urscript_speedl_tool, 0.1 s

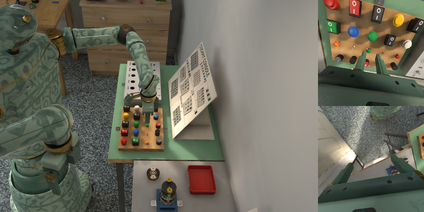R -223 710 473, 0 100 0, 26 0 97, 110. L -2 919 915, 0 100 1, -2 -1 100, 27. Base. Camera 969, 4 68 73, 100 -5 0

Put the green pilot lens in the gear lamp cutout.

speedl(in_tool([0.000, 0.000, 0.000, 0.00, 0.00, 0.00]), a=5) # right
rq_move(0) # right
speedl(in_tool([-0.001, -0.017, 0.042, 0.00, 0.00, 0.00]), a=5) # left
rq_move(192) # left
set_base([0.000, 0.000, 0.00])
